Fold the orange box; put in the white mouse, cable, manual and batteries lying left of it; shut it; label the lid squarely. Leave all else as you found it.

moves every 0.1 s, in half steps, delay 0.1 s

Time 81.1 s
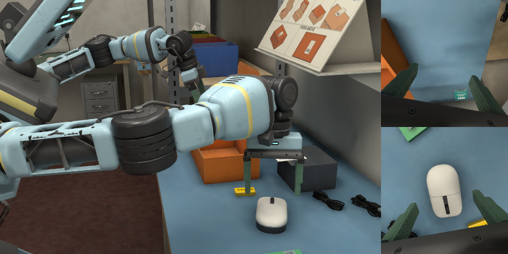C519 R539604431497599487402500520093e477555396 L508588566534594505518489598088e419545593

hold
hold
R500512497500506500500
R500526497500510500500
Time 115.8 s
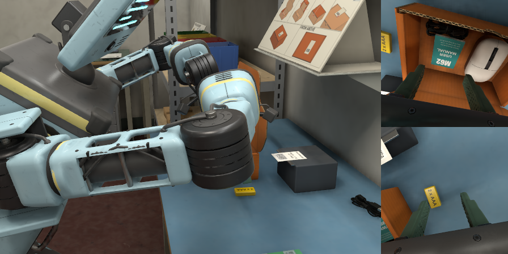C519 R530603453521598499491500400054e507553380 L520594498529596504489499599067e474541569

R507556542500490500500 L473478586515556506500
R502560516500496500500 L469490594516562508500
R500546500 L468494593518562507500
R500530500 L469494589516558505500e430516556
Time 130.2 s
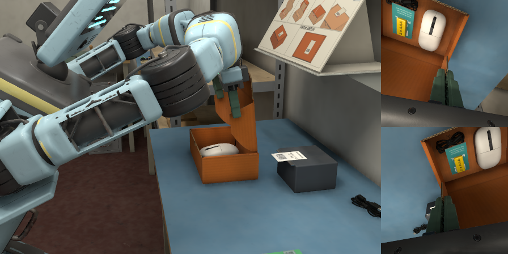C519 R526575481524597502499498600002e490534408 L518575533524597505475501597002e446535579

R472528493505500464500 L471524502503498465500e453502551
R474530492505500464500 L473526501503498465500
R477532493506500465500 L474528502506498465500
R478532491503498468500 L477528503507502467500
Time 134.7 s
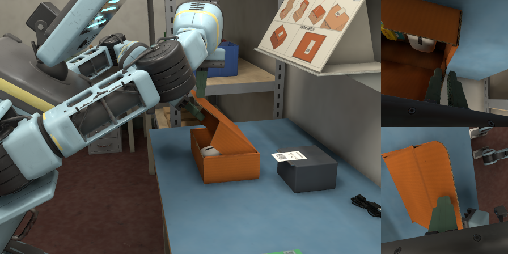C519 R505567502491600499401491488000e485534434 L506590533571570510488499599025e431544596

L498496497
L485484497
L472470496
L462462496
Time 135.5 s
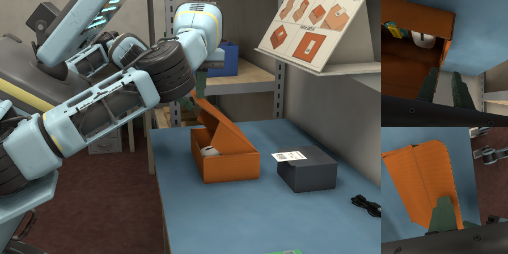C519 R505567502492600499401491489000e485534434 L496581538571570510488498599026e420546603

R496508501 L517504545513540520504
R472536496e511506479 L533506523515552526500
R448570492 L537510512515556526504
R446592491 L537510509516558528500
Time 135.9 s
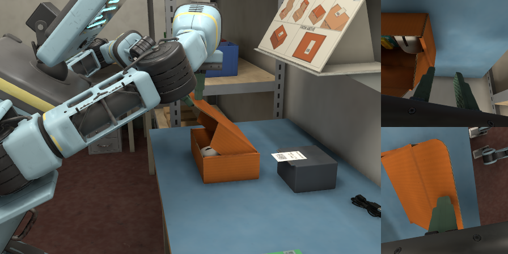C519 R501572502492600499401492489000e488536429 L500582547560580496520490598037e416549605

R454600492 L534510509516560528505
R468602494 L532514503515560523500
R479598496 L529518495512562519507
R489562498 L525520483507564512500
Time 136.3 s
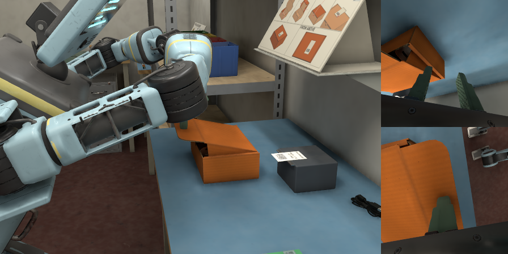C519 R492593501492600499401492489000e492546425 L508585548538591484562488578049e426549600

L523522475502566509507e545510476
L521526471500566507500e547510472
R500500500 L518528471499564506504e545512470
Re500500500 L515540471499554506500
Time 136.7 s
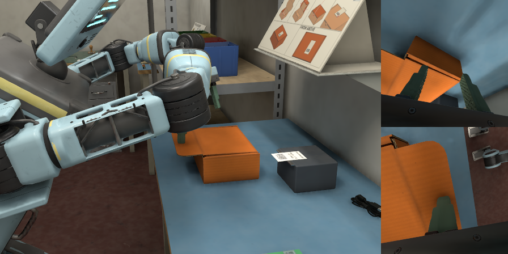C519 R491599501492600499401492489000e493548425 L512590543520594471592493539060e436551595

L514548472500542503500
L508552481500524500500
R500504500 L503552490
R494510499500500497500 L500530497
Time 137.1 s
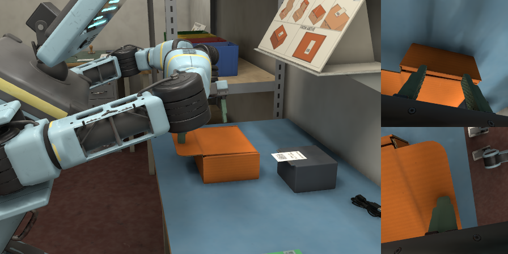C519 R491599501492600499401492489000e493547425 L515600538509594466599495514061e441555591

R489520498501500494500
R492528499
R493532500
R494536499
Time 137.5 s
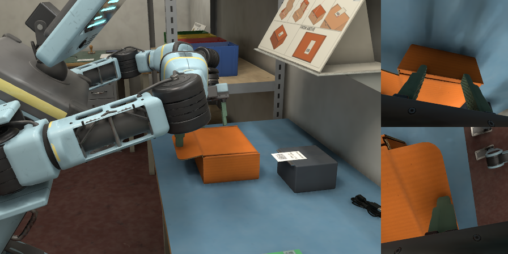C519 R489602500495600500401495489000e493549424 L515600538509593465599496514060e441556591

R497536500
R500526500
hold
hold
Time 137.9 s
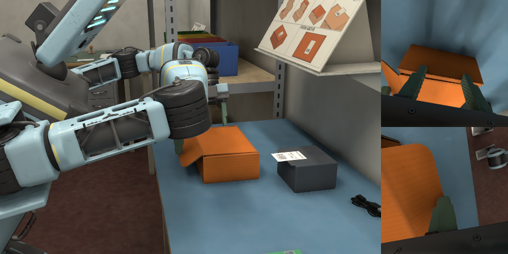C519 R489607500495600499401495489000e493551424 L515600538509593465599496514060e441556591

R500506500
R500506500500498500500
R496510501501500494500
R491514502501500492500
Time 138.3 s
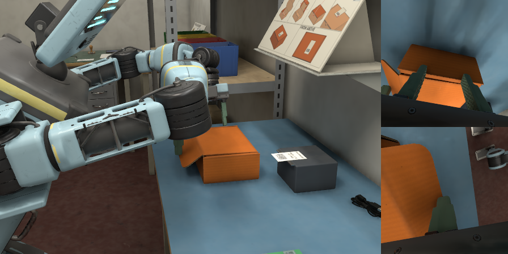C519 R488607500496600500401496488000e493551424 L515600538509593465599496514060e441556591

R488518501501500494500
R490520500500500497500
R500522500
R511516502
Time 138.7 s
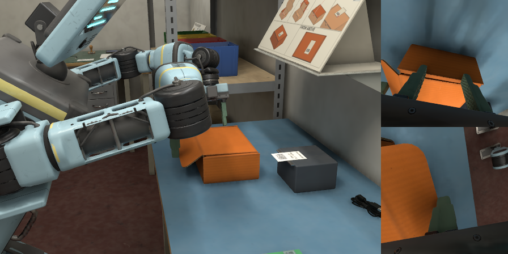C519 R486610500500600500401500488000e494551425 L515600538509593465599496514060e441556591

R517500502500500497500
R520484503501500492500
R528468504502500486500
R535460503503500480500
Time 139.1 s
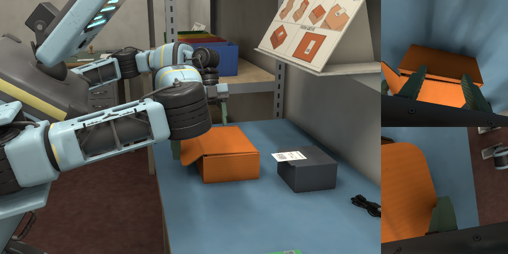C519 R488609501503600501401504488000e493549425 L515600538509593465599496514060e441556591

R546452505503502475500
R556452508504502469500e487454500
R566462510503500468500e487458500
R573476510505500466500
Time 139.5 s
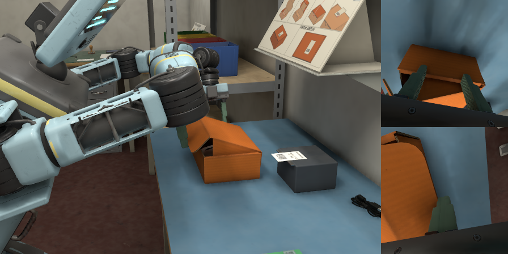C519 R497600502522598503403522489000e491541424 L515600538509593465599496514060e441556591

R576486510505500466500
R562496508504500472500
R510494500503500480500
R454490492502500486500
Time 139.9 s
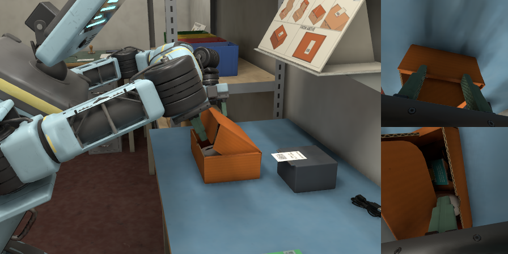C519 R509597503542590505410543489000e490538424 L515600538509593465599496514060e441556591

R427484490502500489500
R424480490500502493500
R438462492499502496500
R459448496
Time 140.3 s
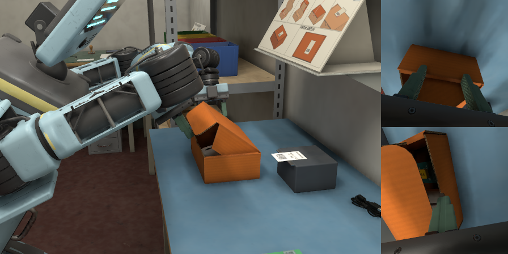C519 R494593501549587506414549490000e487532425 L515600538509593465599496514060e441556591

R480464497500500500500
hold
hold
hold
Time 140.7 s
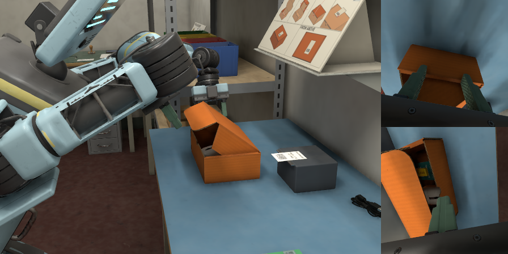C519 R490586501550587506414550490000e486530425 L515600538509593465599496514060e441556591

R501500502
hold
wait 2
R523488510
R542474518
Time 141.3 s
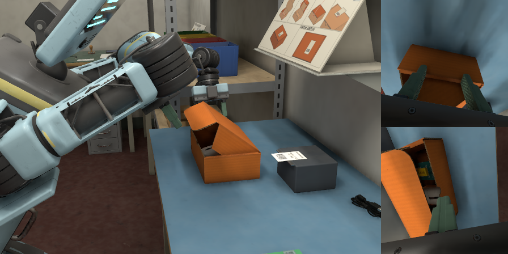C519 R490586501550587506414550490000e486529425 L515600538509593465599496514060e441556591

R550470522
R546474520500498500500
R534494515
R520516507e501504502
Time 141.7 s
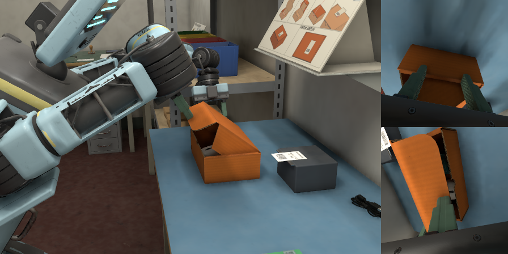C519 R500580505549587506414550490000e486530427 L515600538509593465599496514060e441556591

R520526503
R521526501
R518530501
R513534500
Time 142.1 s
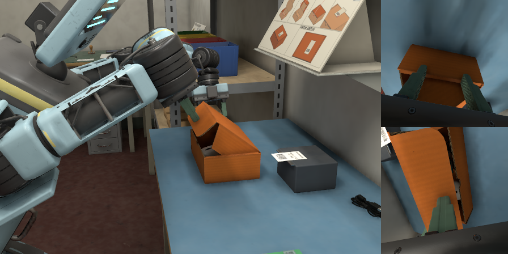C519 R503585506549587506414550490000e487532427 L515600538509593465599496514060e441556591

R508536501
R508536501
R506534501
R502534499
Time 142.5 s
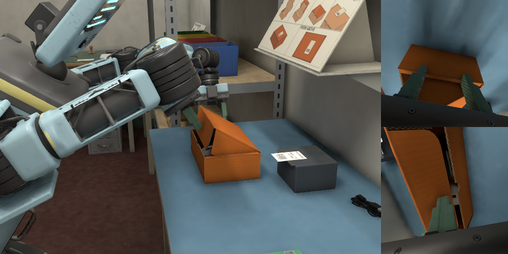C519 R504591506549587506414550490000e488535427 L515600538509593465599496514060e441556591

R497536500
R497534500
R499522498
hold
